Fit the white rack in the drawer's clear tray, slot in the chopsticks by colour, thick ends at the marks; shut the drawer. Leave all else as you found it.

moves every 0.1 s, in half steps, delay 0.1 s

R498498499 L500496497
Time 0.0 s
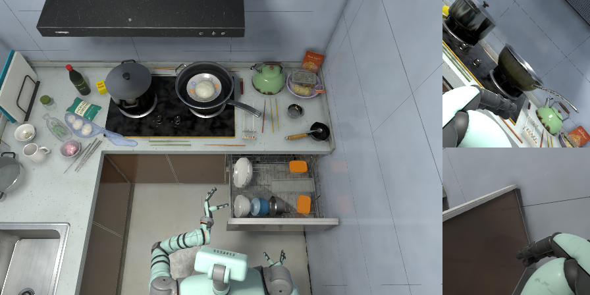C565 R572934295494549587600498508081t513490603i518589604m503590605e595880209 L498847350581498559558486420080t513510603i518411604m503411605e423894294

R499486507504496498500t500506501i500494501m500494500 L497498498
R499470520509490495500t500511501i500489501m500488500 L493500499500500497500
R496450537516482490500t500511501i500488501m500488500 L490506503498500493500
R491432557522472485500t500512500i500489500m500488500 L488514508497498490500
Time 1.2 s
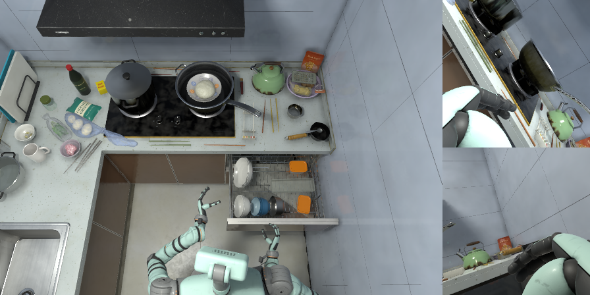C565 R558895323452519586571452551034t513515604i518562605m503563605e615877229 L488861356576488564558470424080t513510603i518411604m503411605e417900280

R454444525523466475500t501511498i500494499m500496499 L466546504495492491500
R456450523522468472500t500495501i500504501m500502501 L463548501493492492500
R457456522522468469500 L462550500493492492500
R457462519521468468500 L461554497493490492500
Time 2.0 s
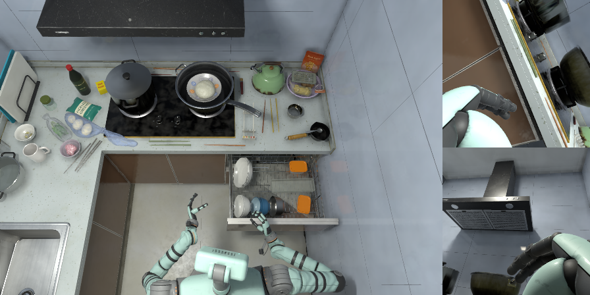C565 R538879333425526561512415551032t513518604i518561605m503562605e628867258 L471885356566486574563455436080t513510603i518411604m503411605e412906259

R474490526516478461500 L455564477491490495500e495504442
R479496529514480460500 L454566474491490495500e495502442
R484498533512482459500 L454568468490490497500e496500441
R491498537511486458500 L453568463488490498500e499496438
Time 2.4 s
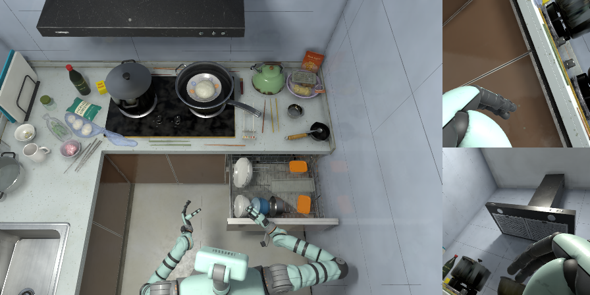C565 R533878340426542552478411540032t513517604i518562605m503562605e630859271 L461901352560490580565449444080t513510603i518411604m503411605e410907246

R499500543508488458500 L454568458488490498500e501494437
R505500548508490458500 L453570453488490498500e501492437
R513496554508494458500 L453570447488490498500e501490437
R521492560505498458500 L454568443486490499500e504486437
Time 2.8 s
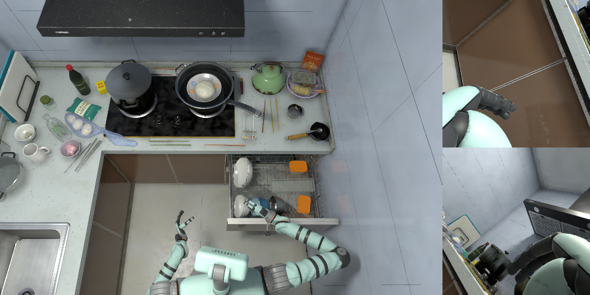C565 R534880350438561550447421530032t513517604i518562605m503562605e630849282 L450917342554497584568443454080t513510603i518411604m503411605e410905231

R529488564502502458500 L454566435484490500500
R536482564500506459500 L455568428486492502500
R543474565498508460500e492486519 L456566424486492502500
R550466566497510462500e494476521 L457564419484492500500
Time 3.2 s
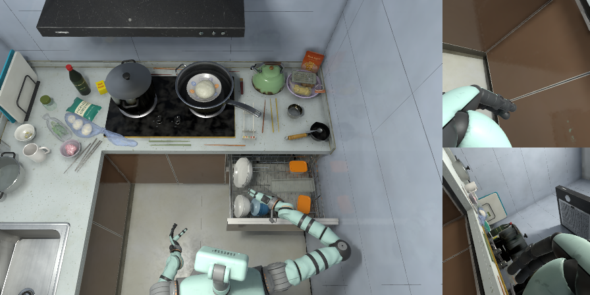C565 R541878365461577551425441530032t513517604i518562605m503562605e629840288 L440933327548506587571439465080t513510603i518411604m503411605e411901216

R555458562495512465500e491466524 L457560412483492502500
R558450559492514468500 L457558407483492502500
R561440551490516471500 L459554401483494502500e521462438
R563434543486516473500 L461550395482494503500e524458438
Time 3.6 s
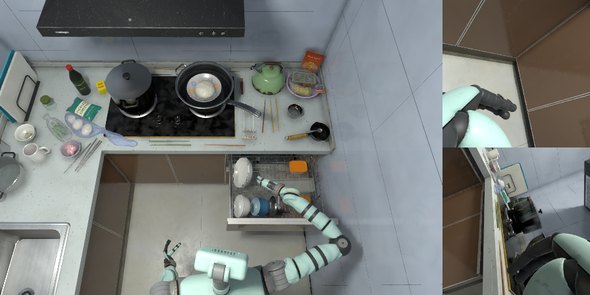C565 R554869379486586549416464540032t513517604i518562605m503562605e627834293 L430948307543518588574436477080t513510603i518411604m503411605e413894202

R563428533485516478500 L463544389480494502500e522456441
R562424524483516479500 L464542384480494502500
R560418515481514482500 L466536379479496504500
R559414503480512487500 L469530375478498503500
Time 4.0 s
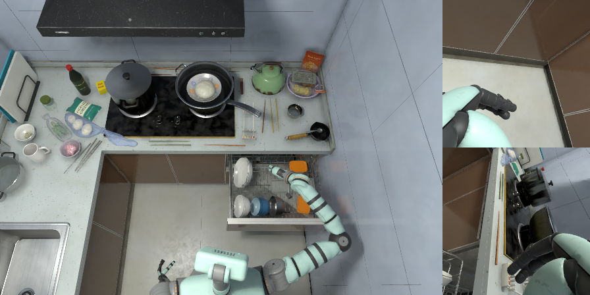C565 R569853386506592538417484553032t513517604i518562605m503562605e625826297 L422958282539532586576435490080t513510603i518411604m503411605e419884188

R555414492480510489500 L470524377479496501500
R549416483480508489500 L474516379479496501500
R542428480483504492500 L478510393480498502500
R532442479485500496500 L483504412484498500500
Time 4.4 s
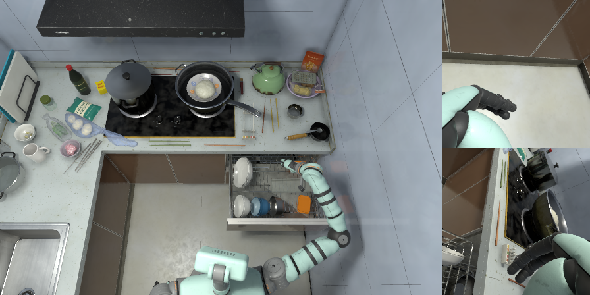C565 R582835384515596523420498560032t513517604i518562605m503562605e622821300 L415964255537547580577436503080t513510603i518411604m503411605e424872177

R522458482490500497500 L488500434489500501500
R514472488494500498500 L492500458492500501500
R508484493497498498500 L496500476
R501492496
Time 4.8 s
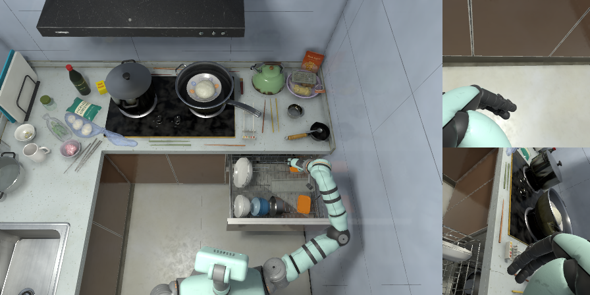C565 R587827380516597517419503559032t513517604i518562605m503562605e621818301 L413964242536554576577437508080t513510603i518411604m503411605e427866173

hold
hold
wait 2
R497494498
L498496499
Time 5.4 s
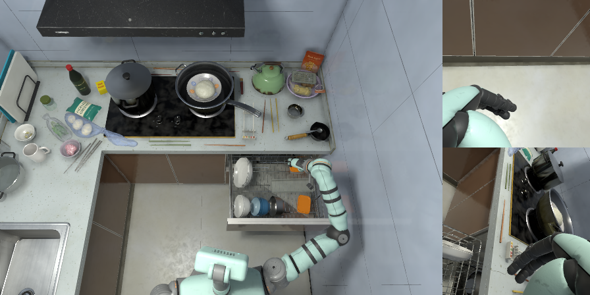C565 R587827380517597517419504558032t513517604i518562605m503562605e621817302 L413964242536554576577436508080t513510603i518411604m503411605e428865173

hold
R498496496
hold
hold
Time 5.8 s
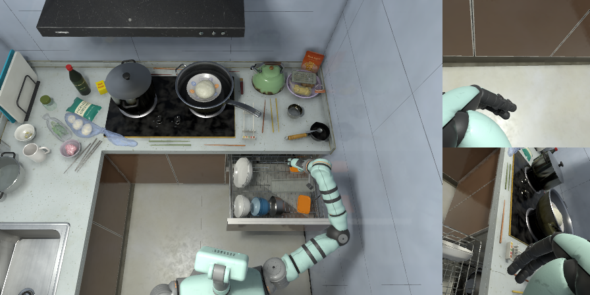C565 R587827380517597517419504558032t513517604i518562605m503562605e621817302 L413964242536554576577437508080t513510603i518411604m503411605e428865172

R500490497 L500494500
R499474494e498482499 L500482500e490486497
R498458493e498466496 L499466502503500500500e478470495
R499446492e495456496 L498454499e457458496
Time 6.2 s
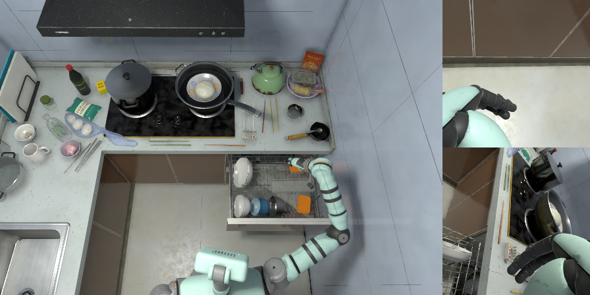C565 R587823380517597517419504558032t513517604i518562605m503562605e620816302 L413961242536553577577436508080t513510603i518411604m503411605e427863172

R499444494500502500500e492456501 L500448497e437448499
R498448499e492462504 L498450499e439450503
R496456502e493464502 L500456500e451456504
R499456502e494458498 L500454500e458456505
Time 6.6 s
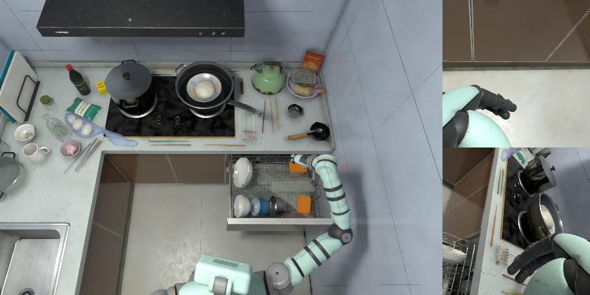C565 R587811379517597517419504559032t513517604i518562605m503562605e619806302 L413950242536553577577436508080t513510603i518411604m503411605e416853171

R501456498e494458498 L500456497e463458504
R500460497e494462498 L498462496e469464506
R498462499e493464499 L498462496e468462508
R497468500e494464498 L500464497e471464510
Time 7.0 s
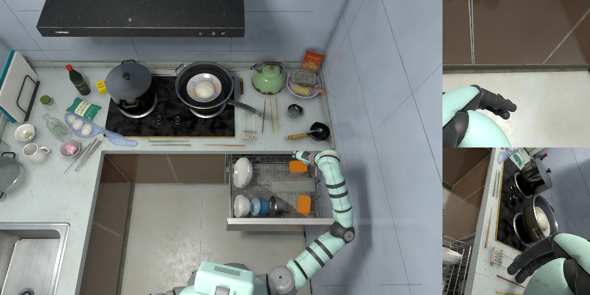C565 R587802379517597517419504559032t513517604i518562605m503562605e617797301 L413941242536553577577436508080t513510603i518411604m503411605e408843172

R498482503e497474498 L500478497497500500500e476476511
R499494502500500500500 Le481490511
hold
R500496500
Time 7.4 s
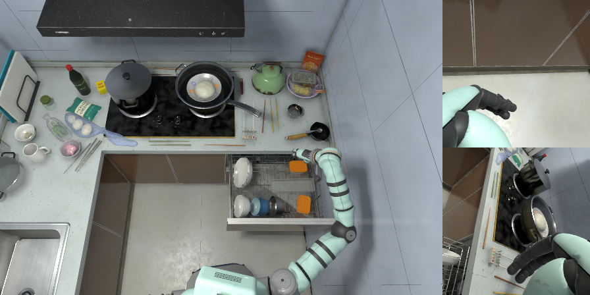C565 R586800380517597516419504559032t513517604i518562605m503562605e616791301 L413937241536554577577437508080t513510603i518411604m503411605e403838174

hold
hold
L500496497 B501501500
B506503497
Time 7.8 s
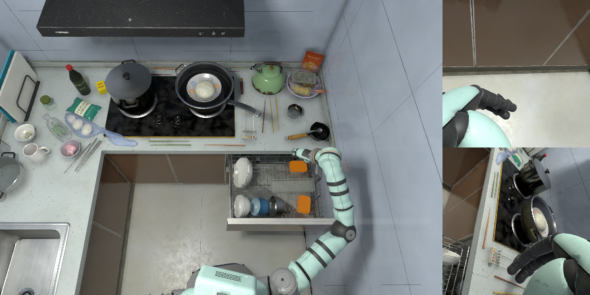C565 R586800380517597517419504559032t513517604i518562605m503562605e616791301 L413937242536554576577437508080t513510603i518411604m503411605e402838174

B514507493
B522512490
B530517487
B538521483
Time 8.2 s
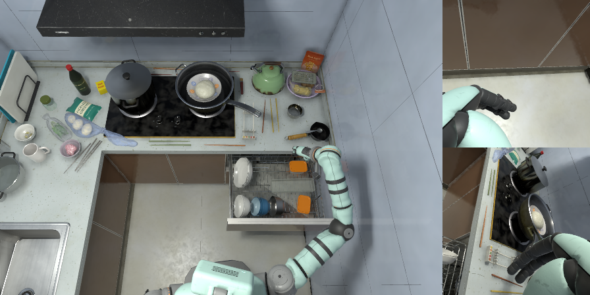C565 R586799384517597517421503561032t513517604i518562605m503562605e614791304 L409937250537553576577437506080t513510603i518411604m503411605e398838182

B545524480
B550527478
B554529476
B557530474
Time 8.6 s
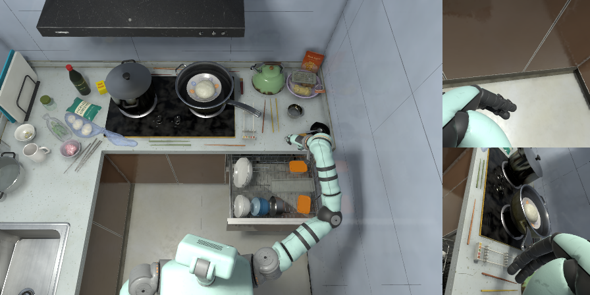C565 R581799400518597515426504567032t513517604i518562605m503562605e602791319 L394937279543553573577437501080t513510603i518411604m503411605e377838214

B558531474
B558531474
B557530475
B555529476
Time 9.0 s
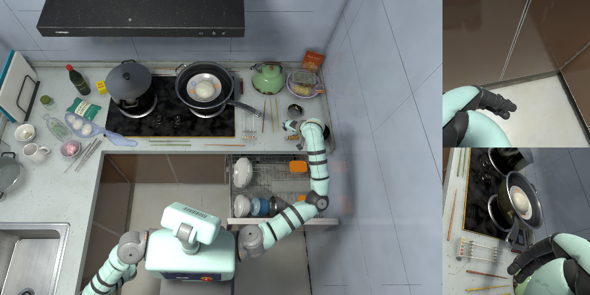C565 R577799416520597514430504572032t513517604i518562605m503562605e595791331 L383937308548554569577437495080t513510603i518411604m503411605e364838239

B550527477
B545524480
R502496491500500500500 B539521483
B532518485
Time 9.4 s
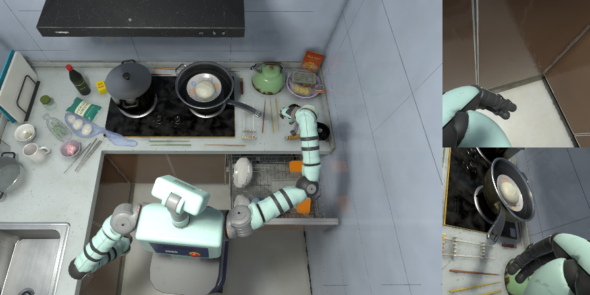C565 R575799431521597512435504576032t513517604i518562605m503562605e587791345 L375937336553554566577436490080t513510603i518411604m503411605e350838270

B524513489
B516508493
B508504496
B508503492
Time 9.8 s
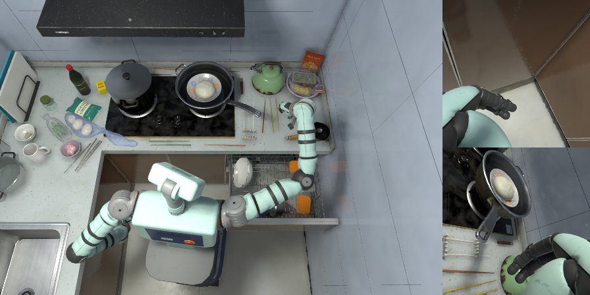C565 R575800437521597511438505578032t513517604i518562605m503562605e584791352 L371937349555554564576436488080t513510603i518411604m503411605e344838286

B518504479
B532506462
B544508449
B552509441
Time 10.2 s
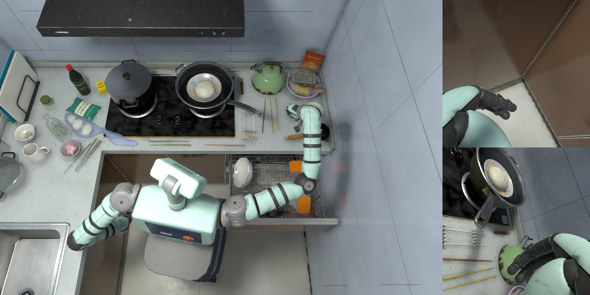C565 R585799434522597510445504583032t513517604i518562605m503562605e585791352 L374937365560553560575437481080t513510603i518411604m503411605e342838302

B554509438
B550508442
B541507452
B529505465
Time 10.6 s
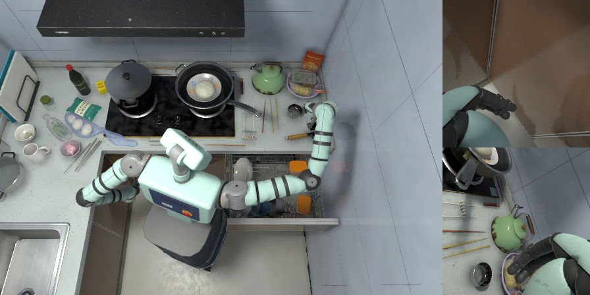C565 R605800436523597505461505592032t513517604i518562605m503562605e590791351 L385938404570554547570436468080t513510603i518411604m503411605e342838346

B515503482
hold
hold
hold
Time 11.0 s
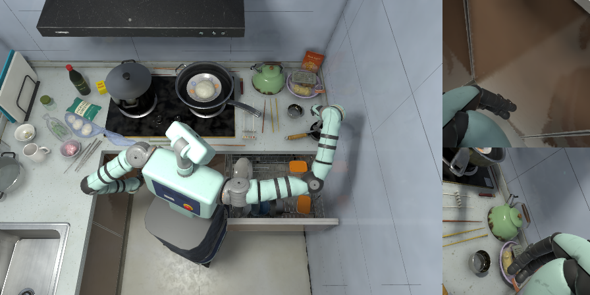C565 R610799432523597504465504594032t513517604i518562605m503562605e592791349 L389937412572554544569437465080t513510603i518411604m503411605e344838361

hold
hold
hold
hold
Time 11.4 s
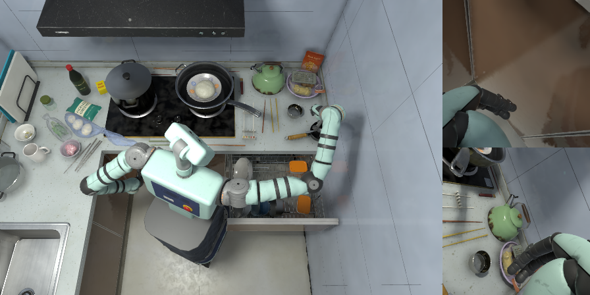C565 R610800433523597504465504594032t513517604i518562605m503562605e592791350 L389937412572554544569437465080t513510603i518411604m503411605e343838361

hold
hold
R485510506t500501500i500499500m500499500
R469526513500502500500
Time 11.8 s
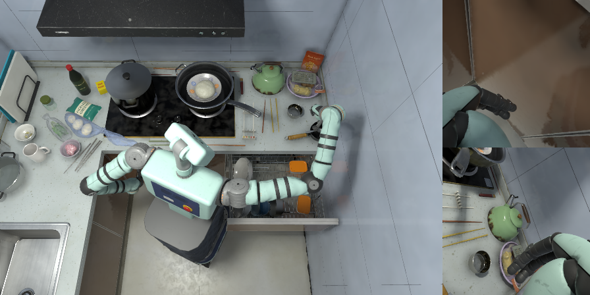C565 R610800432523597504465504594032t513517604i518562605m503562605e592791350 L389937412572554544569437465080t513510603i518411604m503411605e343838361

R452544518502506504500
R435560520501508508500
R426570515503510510500
R421576509504514511500
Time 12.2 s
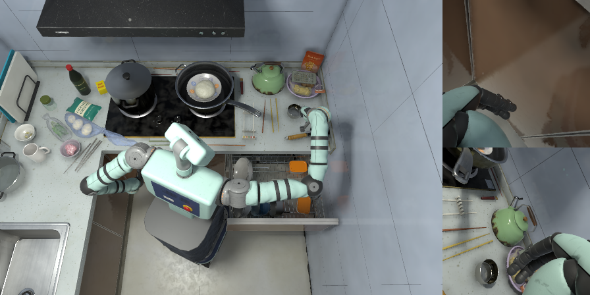C565 R598812437520598504470503595030t513518604i518561605m503561605e592795348 L389937412572554544569437465080t513510603i518411604m503411605e343838361

R419578502503514512500
R418578496503514512500
R420578495501516511500
R421580493498516512500
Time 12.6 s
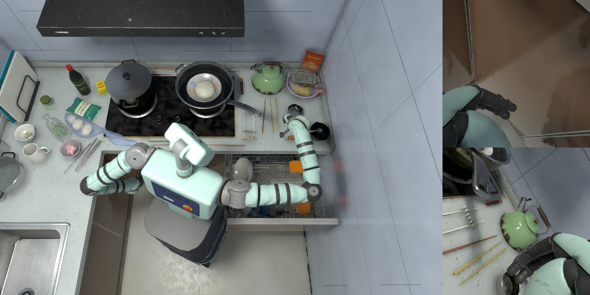C565 R580830437513599504481499598030t513518604i518561605m503561605e593801343 L389937412572554544569437465080t513510603i518411604m503411605e343838361

R423580494498516512500
R424578496498514509500
R425578501497514508500
R426578510495516509500
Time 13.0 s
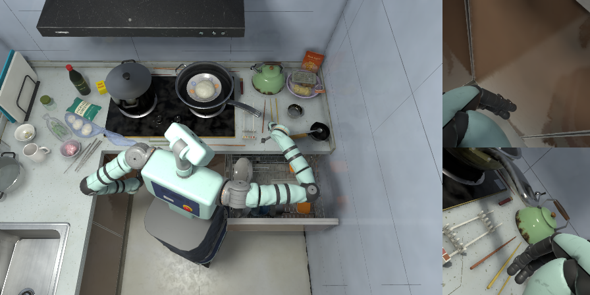C565 R562849436506600501493499600030t513518604i518561605m503561605e593808345 L389937412572554544569437465080t513510603i518411604m503411605e343838361

R428576522494514508500
R431574535495512506500
R441568542498508503500
R451560548499504502500
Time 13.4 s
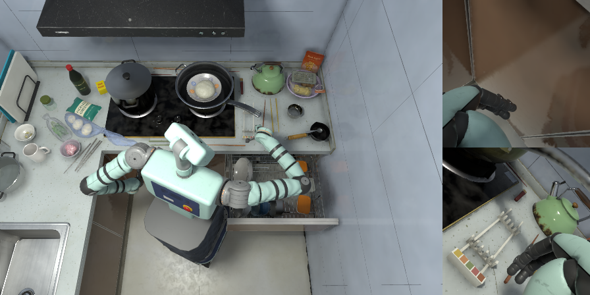C565 R547866442500600496503504600030t513518604i518561605m503561605e589822358 L389937412572554544569437465080t513510603i518411604m503411605e343838361

R467548545
R480538538
R491530524
R497520510
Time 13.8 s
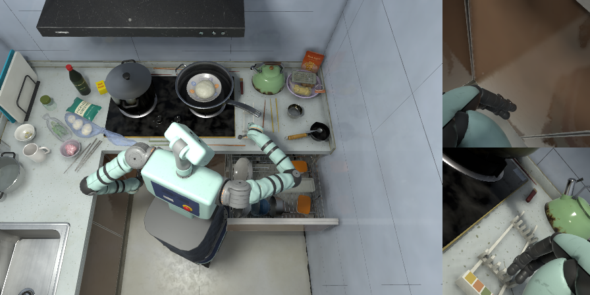C565 R540877452500600496505504600030t513518604i518561605m503561605e582832369 L389937412572554544569437465080t513510603i518411604m503411605e343838361

R500508503
hold
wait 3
R501498498
R503496500
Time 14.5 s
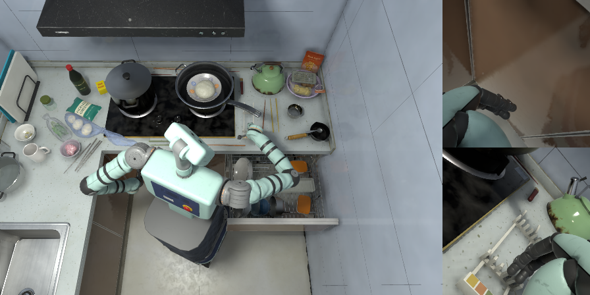C565 R540880453500600496504504600030t513518604i518561605m503561605e581834370 L389937412572554544569437465080t513510603i518411604m503411605e343838361

R501496498
hold
hold
R498508499
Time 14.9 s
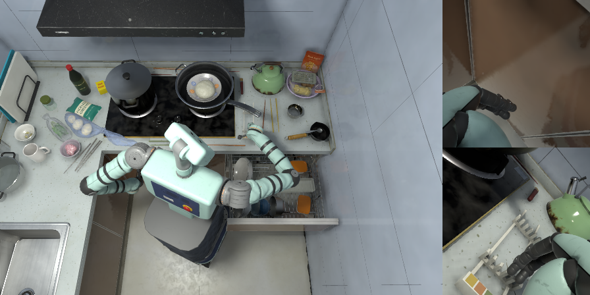C565 R540880453500600496504504600030t513518604i518561605m503561605e581834370 L389937412572554544569437465080t513510603i518411604m503411605e343838361

R498520499
R498526499502500501500
R498528499
R500526500
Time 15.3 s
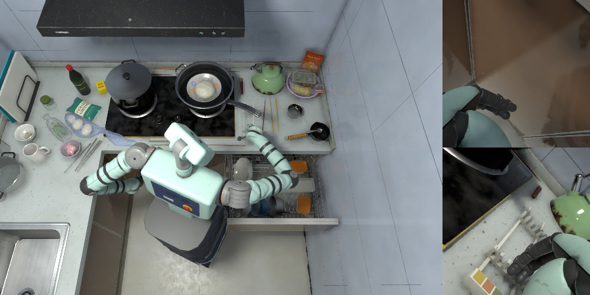C565 R540885453500600496504504600030t513518604i518561605m503561605e580837369 L389937412572554544569437465080t513510603i518411604m503411605e343838361

R500520500
R498514499
R500508497
R500502497
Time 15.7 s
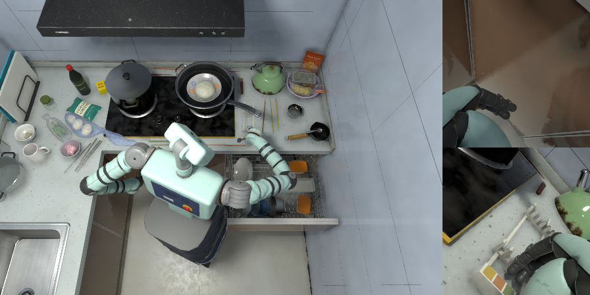C565 R539890453499600497504503600030t513518604i518561605m503561605e579840369 L389937412572554544569437465080t513510603i518411604m503411605e343838361

hold
R501498498
hold
Rt500502500i500498500m500497500
Rt500504500i500495500m500495500
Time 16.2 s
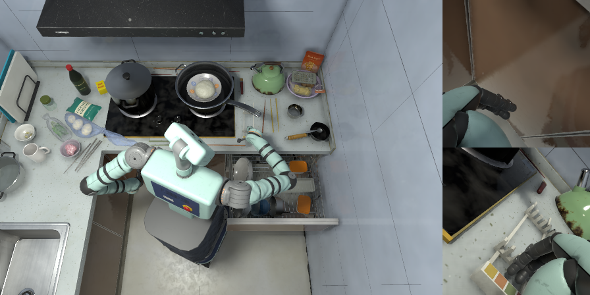C565 R540890453500600497504503600030t513518604i518561605m503561605e578840369 L389937412572554544569437465080t513510603i518411604m503411605e343838361

Rm500495500
Rt500504500i500495500m500494500
Rt500504500i500495500m500494500
Ri500495500m500494500
